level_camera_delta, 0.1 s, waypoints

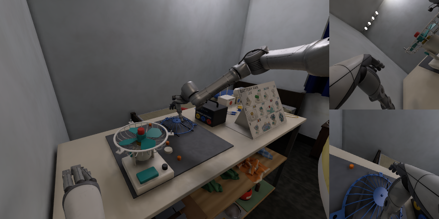R 68 422 871, -9 100 -2, -29 -1 96, 104, tips 6 -33 122, 25 142 112, 7 142 112, -12 141 109. L -214 350 263, -60 59 55, 24 78 -58, 104, tips 9 10 133, 25 -112 135, 7 -113 135, -11 -113 131. Base. Camera 507, 0 39 92, 100 1 0

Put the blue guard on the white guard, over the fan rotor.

R501504499500500499500t500495494i500496504m500497504r501498503 L500500500m500500500 B500500500
